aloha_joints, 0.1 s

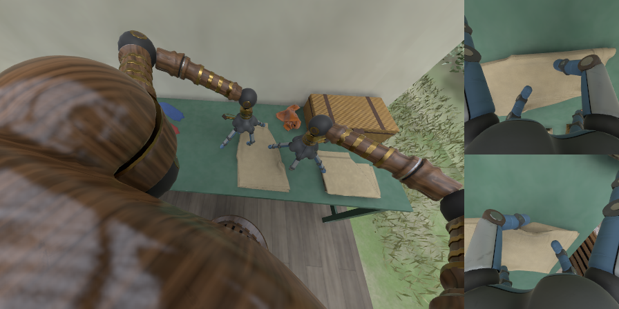R joints 25 74 -102 101 71 -82 -108, 603 8 900, 0 0 -100, -99 -13 0, 72, tips 0 -45 179, 146 0 158, 0 46 179, -146 0 157. L joints 61 90 -118 117 75 -65 -50, 560 314 904, 1 0 -100, 35 94 1, 72, tips 0 46 179, 146 0 158, 0 -46 179, -144 0 160. Torso joints 415. Base. Head 37 60. Camera 91 42 1642, 39 30 -87, 60 -80 0
[1.058, 1.567, -2.063, 2.049, 1.309, -1.134, -0.876, 0.37, 0.000, 0.046, 0.179, 0.146, 0.000, 0.158, 0.000, -0.046, 0.179, -0.144, 0.000, 0.160, 0.436, 1.288, -1.787, 1.767, 1.242, -1.425, -1.880, 0.37, 0.000, -0.045, 0.179, 0.146, 0.000, 0.158, 0.000, 0.046, 0.179, -0.146, 0.000, 0.157, 0.415, 0.000, 0.000, 0.000, 0.648, 1.049]

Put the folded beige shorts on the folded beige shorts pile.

[1.071, 1.572, -2.098, 2.106, 1.279, -1.116, -0.931, 0.37, 0.000, 0.046, 0.179, 0.146, 0.000, 0.158, 0.000, -0.046, 0.179, -0.146, 0.000, 0.157, 0.403, 1.293, -1.794, 1.734, 1.248, -1.404, -2.017, 0.37, 0.000, -0.046, 0.179, 0.146, 0.000, 0.158, 0.000, 0.046, 0.179, -0.146, 0.000, 0.157, 0.418, 0.000, 0.000, 0.000, 0.648, 1.049]
